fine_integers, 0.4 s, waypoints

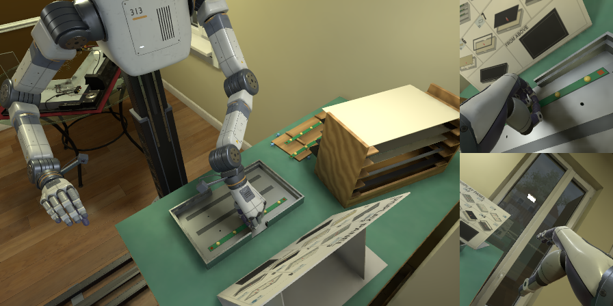R 418 -420 172, 82 7 -57, 57 5 82, 96, tips 15 -12 123, 21 106 124, 4 106 125, -13 107 122, -28 104 102. L 610 -44 8, 0 1 -100, -100 -5 0, 0, tips 17 -40 107, 19 -52 108, 7 -44 74, -10 -40 66, -21 -39 59. Base. Camera 993 -367 763, -60 43 -68, 62 79 -5
41797,-42000,17167,15798,17229,8980,9600,1501,-1207,12306,2111,10567,12423,396,10635,12531,-1253,10674,12161,-2814,10440,10220,60981,-4377,774,-22687,21616,62,0,1716,-3997,10679,1900,-5183,10841,663,-4385,7374,-984,-4005,6615,-2094,-3937,5946,0,0,0

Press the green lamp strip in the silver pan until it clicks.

41792,-42004,17166,15798,17229,8980,9600,1492,-1200,12307,2113,10562,12425,393,10631,12533,-1256,10666,12164,-2815,10434,10224,60986,-4396,72,-22691,21612,77,0,1831,-4155,10479,2002,-4880,10629,667,-4394,6902,-976,-4003,6144,-2099,-3939,5609,0,-10,0
